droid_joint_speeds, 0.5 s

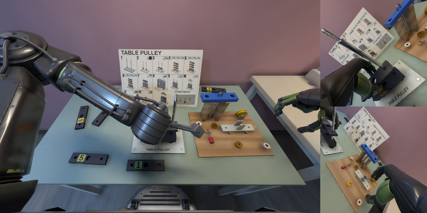R joints 105 109 -79 126 105 -76 -5, 309 -399 221, 1 1 -100, 91 42 1, 53, tips 15 13 124, 23 80 125, 6 81 125, -10 41 66, -22 39 59. L joints 106 14 -101 134 61 -94 110, 346 3 132, 7 10 -99, -99 16 -6, 34, tips 15 -20 124, 24 -71 125, 6 -68 125, -10 -43 56, -22 -42 51. Torso joints 276. Base. Head 0 49. Camera 99 -3 522, 66 0 -75, 0 -100 0

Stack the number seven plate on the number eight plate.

[0.00, 0.00, 0.00, 0.00, 0.00, 0.00, 0.00, 0.45, 0.000, 0.000, 0.000, 0.000, 0.000, 0.000, 0.000, 0.000, 0.000, 0.000, 0.000, 0.000, 0.000, 0.000, 0.000, -0.14, -0.05, -0.20, -0.01, -0.24, 0.03, 0.11, 0.80, 0.000, 0.000, 0.000, 0.000, 0.000, 0.000, 0.001, 0.002, 0.000, 0.000, 0.000, 0.000, 0.000, 0.000, 0.000, -0.001, 0.000, 0.000, 0.000, 0.00, 0.00]
